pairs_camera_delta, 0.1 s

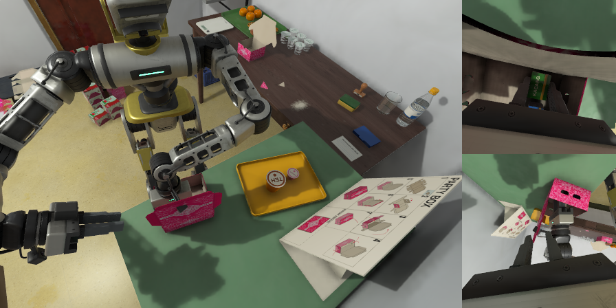R -260 153 510, 79 9 61, -55 -36 76, 27. L -168 198 713, 4 79 61, -94 25 -25, 35. Base. Camera 1570, 7 -56 -82

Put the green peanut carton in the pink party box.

R: position x=+0 y=+0 z=+0 | L: position x=+0 y=+0 z=+1 grip=+10 | base forward=+0 left=+0 turn_left=+0.0
